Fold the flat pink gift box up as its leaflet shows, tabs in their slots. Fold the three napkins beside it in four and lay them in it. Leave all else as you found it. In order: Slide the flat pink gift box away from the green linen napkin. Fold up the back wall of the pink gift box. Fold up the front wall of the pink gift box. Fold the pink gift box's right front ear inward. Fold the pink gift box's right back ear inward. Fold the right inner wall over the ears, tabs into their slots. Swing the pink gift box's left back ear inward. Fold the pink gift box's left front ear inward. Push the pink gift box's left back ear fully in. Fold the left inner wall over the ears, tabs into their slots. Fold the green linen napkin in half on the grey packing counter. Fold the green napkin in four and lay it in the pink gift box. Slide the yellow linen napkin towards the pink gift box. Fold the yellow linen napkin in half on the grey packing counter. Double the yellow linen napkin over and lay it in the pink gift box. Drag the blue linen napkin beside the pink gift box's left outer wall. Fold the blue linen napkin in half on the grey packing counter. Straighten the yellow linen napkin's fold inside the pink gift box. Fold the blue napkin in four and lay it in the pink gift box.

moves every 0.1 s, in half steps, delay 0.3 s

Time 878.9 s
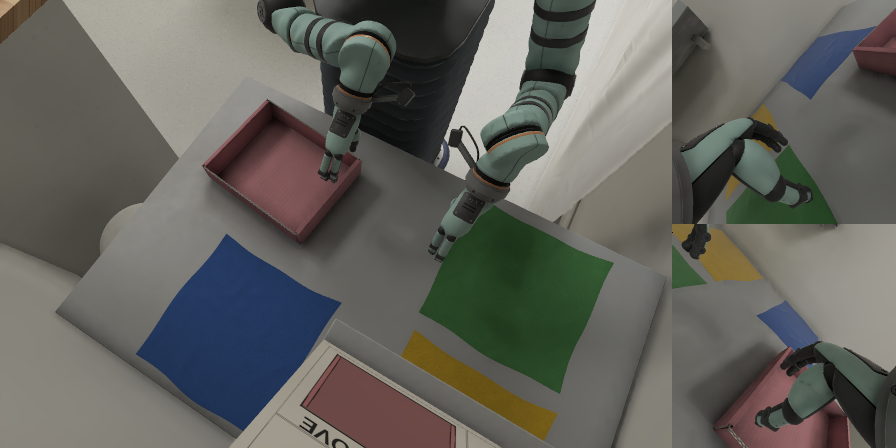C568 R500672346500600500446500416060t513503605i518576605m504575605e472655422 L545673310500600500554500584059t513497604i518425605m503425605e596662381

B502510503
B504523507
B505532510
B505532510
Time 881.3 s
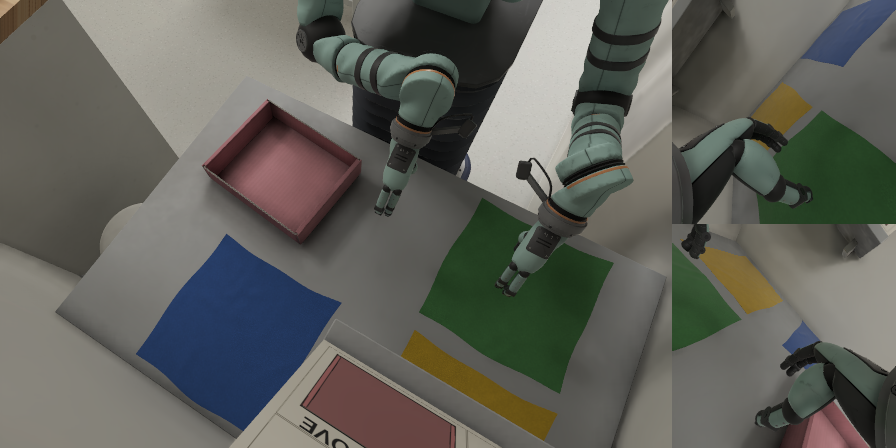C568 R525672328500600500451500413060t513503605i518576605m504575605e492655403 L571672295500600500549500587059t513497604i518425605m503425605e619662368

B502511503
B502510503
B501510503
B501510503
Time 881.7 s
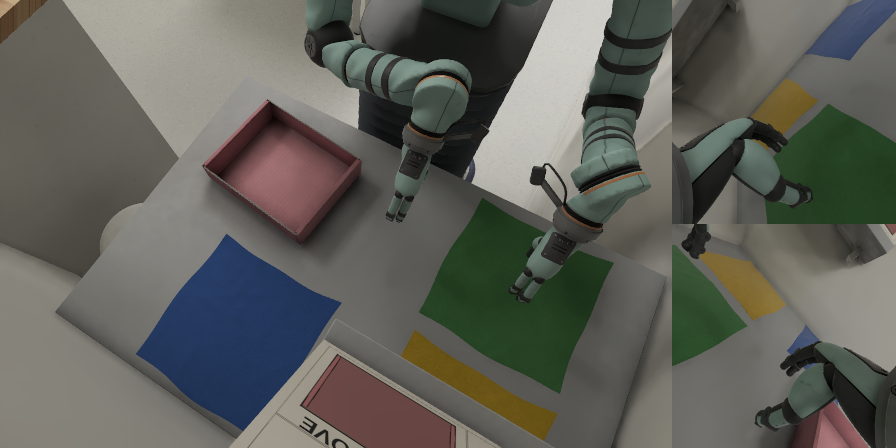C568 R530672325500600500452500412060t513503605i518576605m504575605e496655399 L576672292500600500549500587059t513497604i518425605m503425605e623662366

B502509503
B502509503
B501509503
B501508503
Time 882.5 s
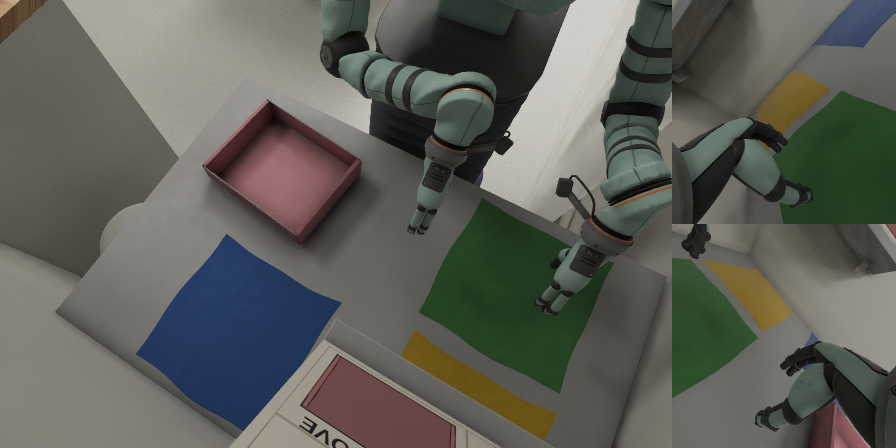C568 R538672320500600500453500411060t513503605i518576605m504575605e503655394 L585672287500600500547500588059t513497604i518425605m503425605e630662363

B501505501
B501503501
B500502501
hold
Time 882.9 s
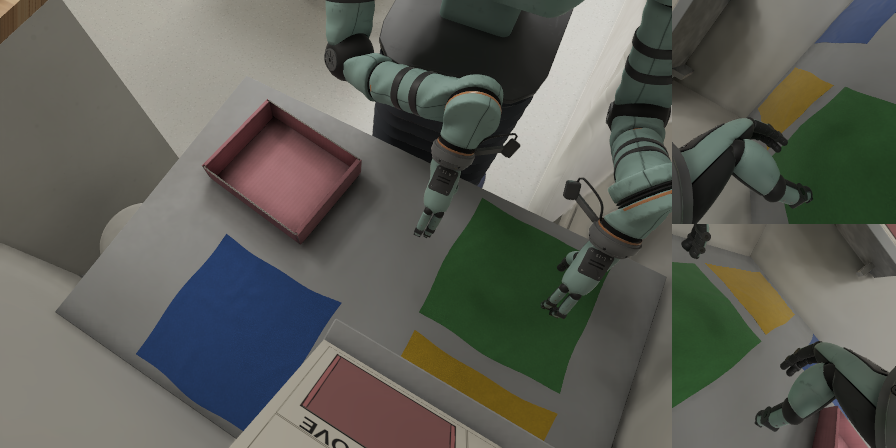C568 R540672318500600500454500411060t513503605i518576605m504575605e505655392 L587672286500600500547500588059t513497604i518425605m503425605e633662362

hold
hold
hold
hold
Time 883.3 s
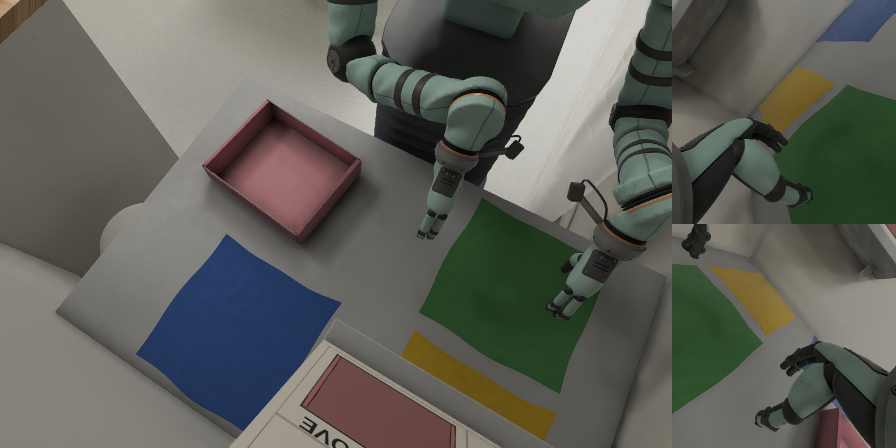C568 R541672318500600500454500411060t513503605i518576605m504575605e505655392 L588672286500600500546500589059t513497604i518425605m503425605e633662362

hold
hold
hold
hold
hold
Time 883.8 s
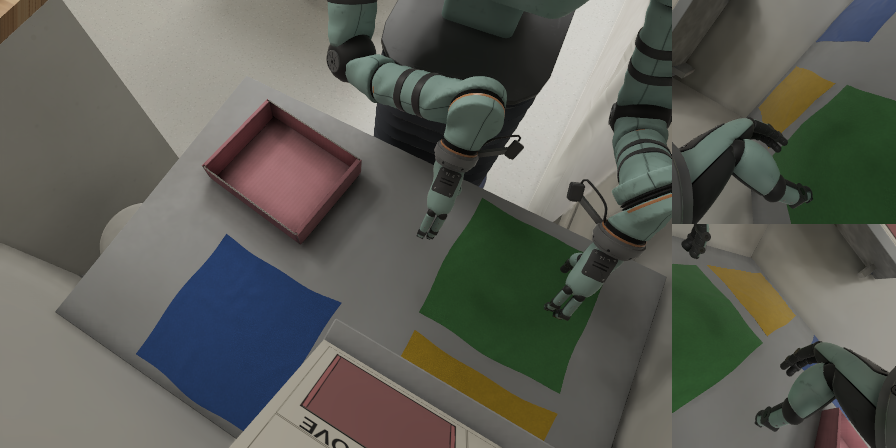C568 R541672318500600500454500411060t513503605i518576605m504575605e505655392 L588672286500600500546500589059t513497604i518425605m503425605e633662362

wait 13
R511502496e495492487 L511502496
R520508490e491482473 L524506492500502500500
R527514486e492478467 L530512488
R529518485e494476466 L540516486498502499500
R499488511e503508513 L497490510499500502500
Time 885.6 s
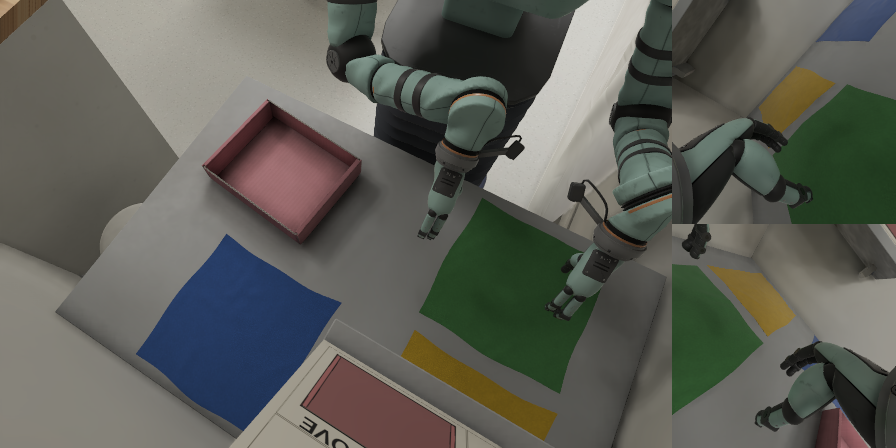C568 R542673317500600500454500411060t513503605i518576605m504575605e504653389 L590673285500600500547500588059t513497604i518425605m503425605e635662362

L496488513
hold
hold
hold
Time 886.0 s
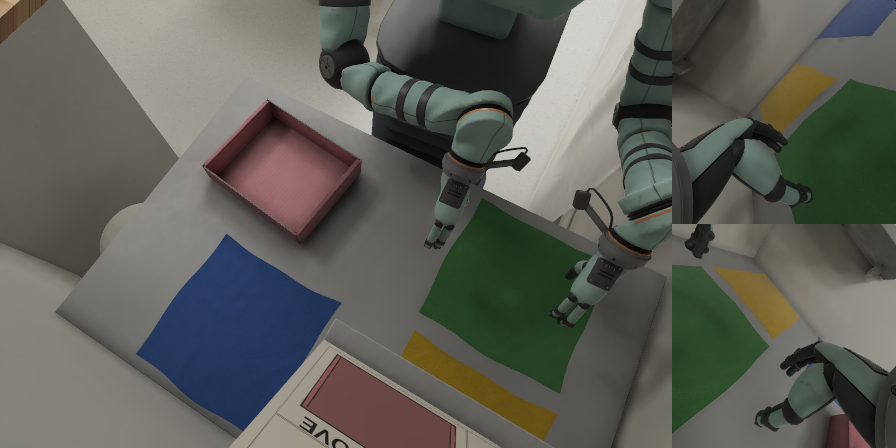C568 R542674316501600500454500411060t513503605i518576605m504575605e505653389 L590674284500600500547500588059t513497604i518425605m503425605e636662362

L503494499499500502500e486502497
Le477506502
Le476506504
hold
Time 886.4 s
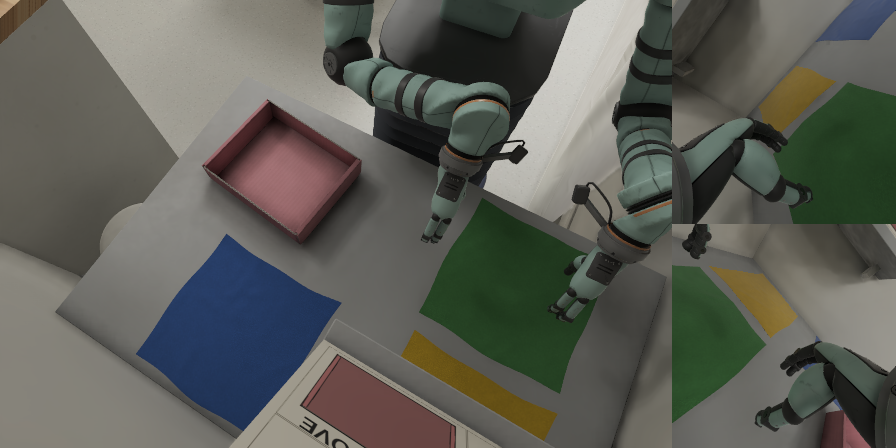C568 R543673317500600500454500411060t513503605i518576605m504575605e505653389 L590673285499600500547500588059t513497604i518425605m503425605e634662362

hold
hold
hold
hold
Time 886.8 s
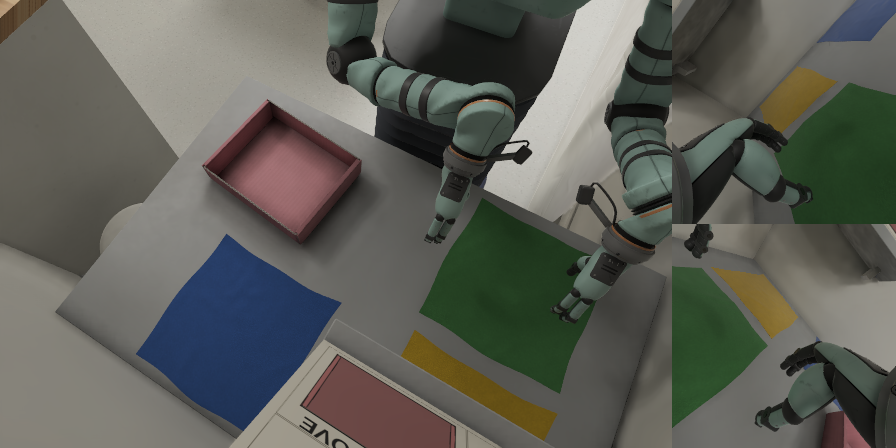C568 R544673316500600500454500411060t513503605i518576605m504575605e504653389 L590673285498600500547501588059t513497604i518425605m503425605e631663363

L505500498
L527512486501502498500e495502502
L555532474502506496500e490504506
L573544469501508498500e489504508
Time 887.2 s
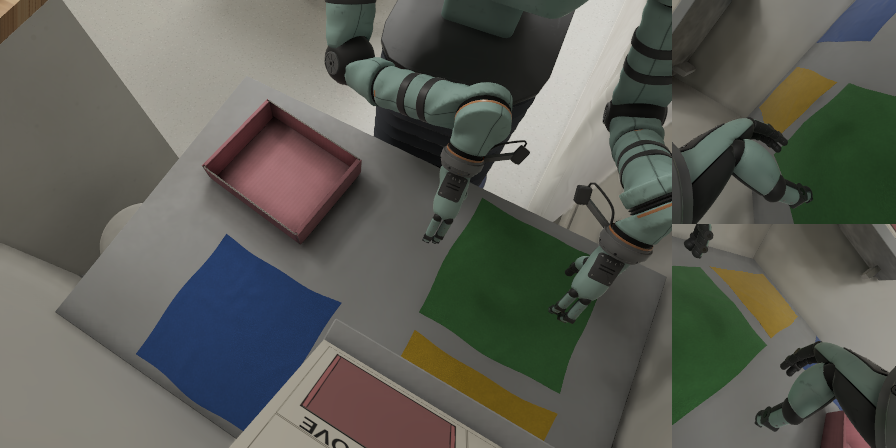C568 R543673317500600500454500411060t513503605i518576605m504575605e504653389 L590673285499600500547501588059t513497604i518425605m503425605e632663363

L567540477498506499500e492502507
L538522492e496502505
hold
R498496504
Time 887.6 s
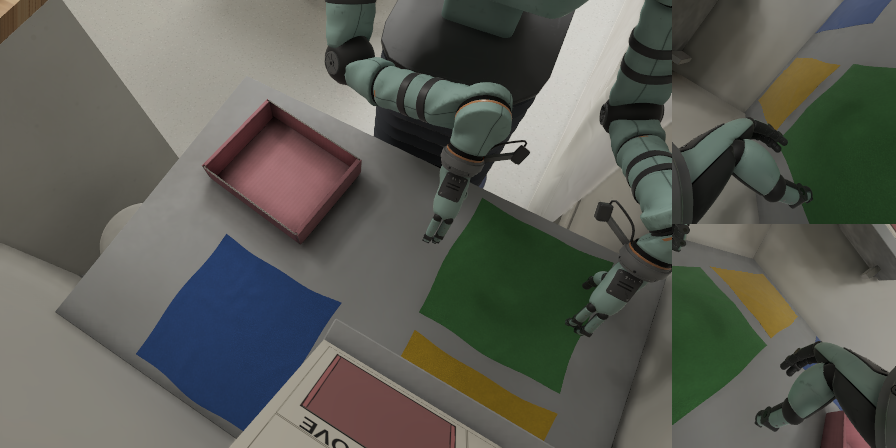C568 R543673316500600500454500411060t513503605i518576605m504575605e504653389 L603681279499600501551500586059t513497604i518425605m503425605e630663364

hold
L499496502
R504498502 L503496504 B500500499
R508498502500498500500 L511496505500498500500 B501500496
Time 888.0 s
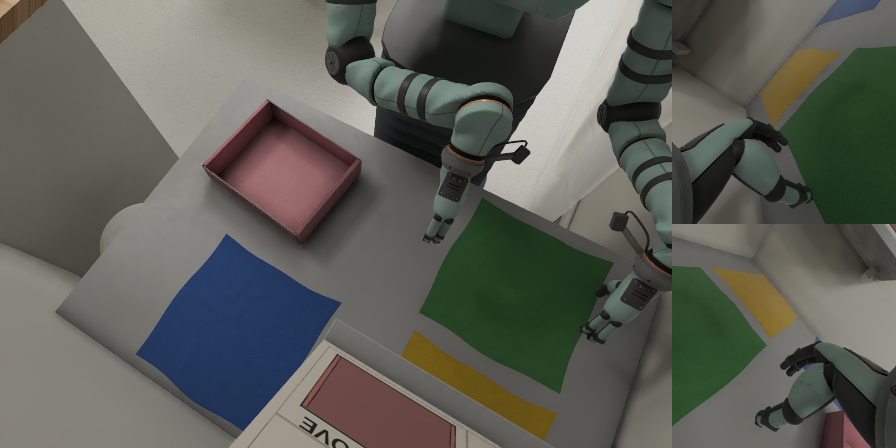C568 R543673317500600500454500411060t513503605i518576605m504575605e504653389 L606683278500600500552500586059t513497604i518425605m503425605e629664365

R514496503500496500500 L521496508 B501499492
R520496501500494500500 L526498511500496500500 B502498488
R524498501500494500500 L531496515500494500500 B502497485
R527498500500494500500 L537496516500492500500 B502497482
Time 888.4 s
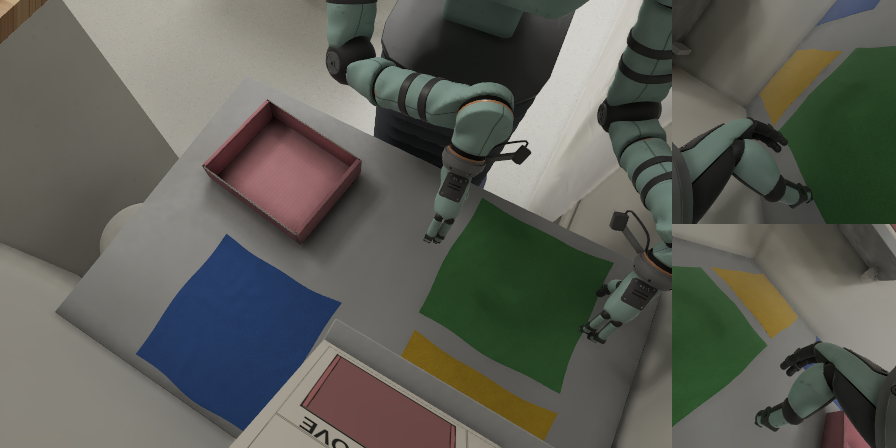C568 R544673317500600500454500411060t513503605i518576605m504575605e505653389 L606683278500600500552500586059t513497604i518425605m503425605e630664364

R531496500498492499500 L543496517500492500500 B503497480
R536496500498492499500 L548496517500492500500 B503497480
R536498500500492500500 L546498516501492498500 B503497480
R534496499500492500500e510490485 L543498517501492498500 B503497480
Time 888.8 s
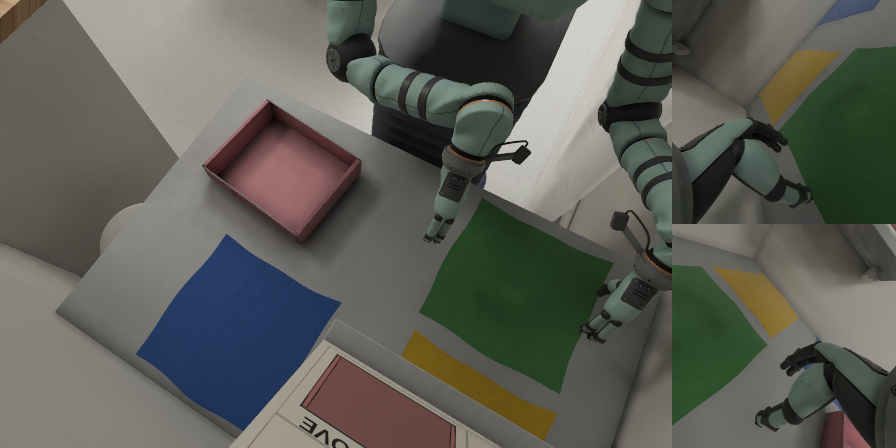C568 R543673317499600500454500411060t513503605i518576605m504575605e505652390 L606683278500600500552500586059t513497604i518425605m503425605e630663365

R530496499500492500500e507490486 L539496517500492500500 B503497482
R524496501500494500500e509492491 L533496514500494500500 B502498484
R521496502498496499500 L528496511498496499500 B502498487
R517498502498496499500 L522496509498496499500 B502499490
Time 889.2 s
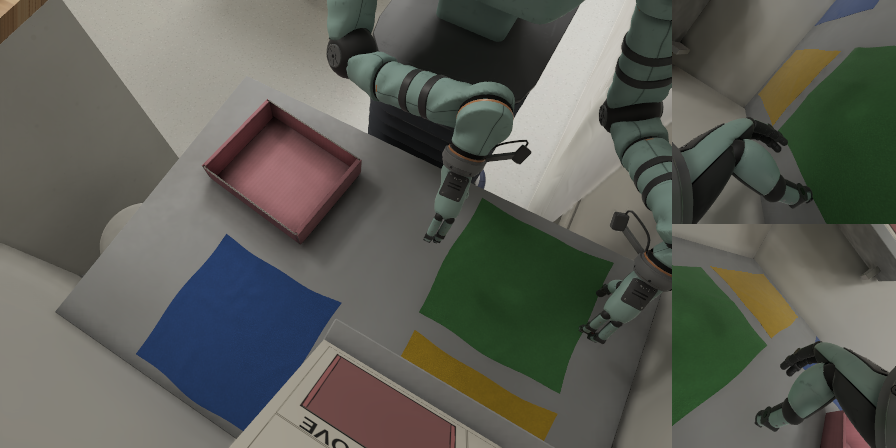C568 R543673317499600500454499411060t513503605i518576605m504575605e504650390 L606683278500600500552500586059t513497604i518425605m503425605e630663365

R508498502 L513498506 B501499494
Le495502502
R501496503
hold
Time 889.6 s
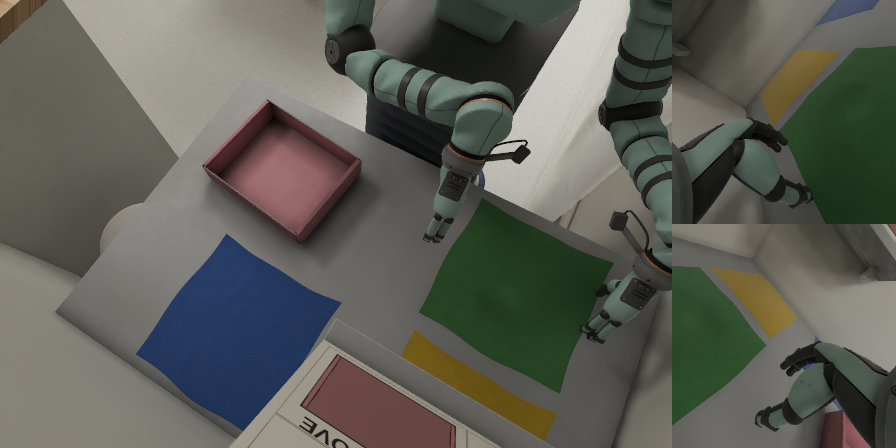C568 R543673317499600499454499411060t513503605i518576605m504575605e504649391 L606683278500600500552500585059t513497604i518425605m503425605e629663365

hold
R511504496500496500500e492488485 L501502503
R521512488500492500500e485474471 L501508503
R528518485500488500500e485468466 L500512500
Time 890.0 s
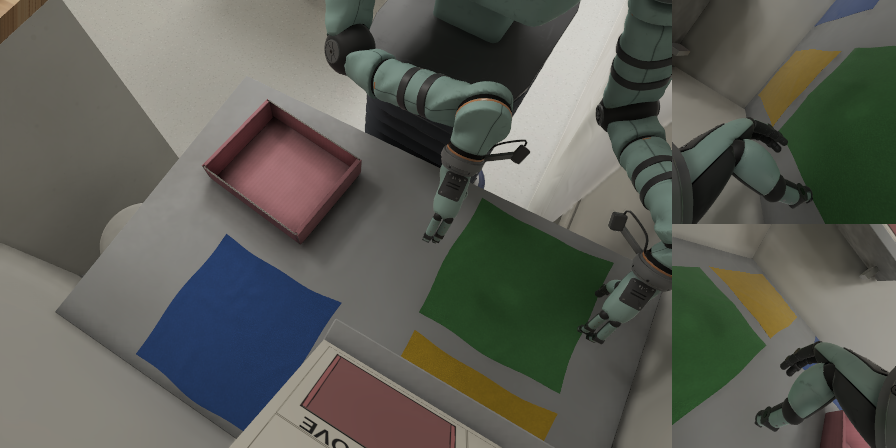C568 R543673317499600499454499411060t513503605i518576605m504575605e504649391 L606683278500600500552500585059t513497604i518425605m503425605e629663365

R528522483501486498500e488466465 L502512501
R528526483501486498500e491464464 L501516503
R529530485499484497500e496464467 L501518503
R527534486499484497500e499466470 L502516501
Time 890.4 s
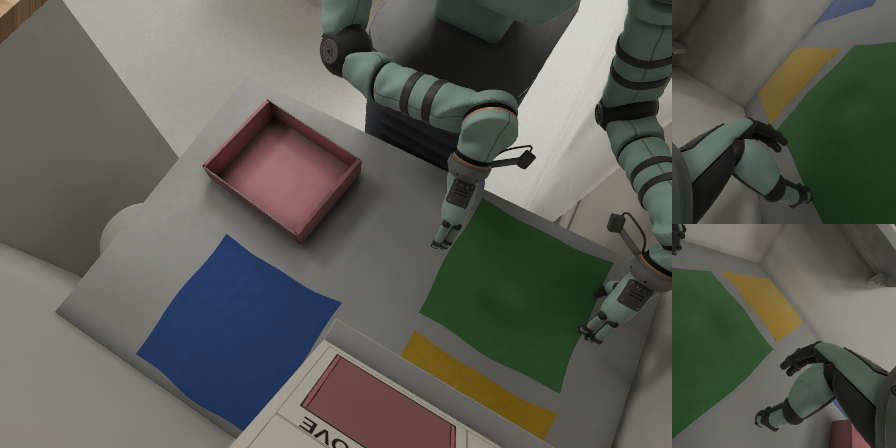C568 R548677314499600500460499408060t513503605i518576605m504575605e502642384 L606686278500600500552500585059t513497604i518425605m503425605e628663366

R521534488501486498500e504468473 L504516502
R518536491e511474478 L503516504
R514534494e518478482 L501514503e513496502
R511532496e518480486 L502512501e522494500
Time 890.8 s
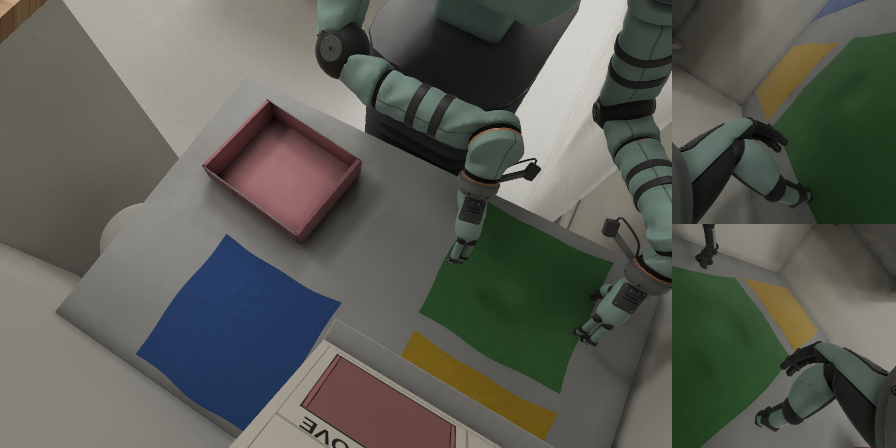C568 R554685310500600500471500404060t513503605i518576605m504575605e502635377 L606690278500600500552500585059t513497604i518425605m503425605e627663367

R508526497e515482487 L502508501e518494500
R503518499e512492495 L501508503e509498500
R499510502e506500501 L498508504
R498506504 L498504504
